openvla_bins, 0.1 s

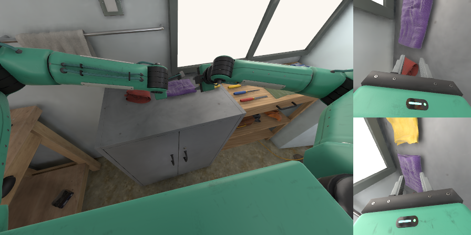R 103 -179 618, -28 -4 96, 19 98 10, 43. L -81 -140 585, -9 -9 99, 18 98 10, 41. Base. Head -12 50. Camera 1366, 0 -64 -77

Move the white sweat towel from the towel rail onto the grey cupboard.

128 128 128 128 128 128 99 128 128 128 128 128 128 95 128 129 128 128 128
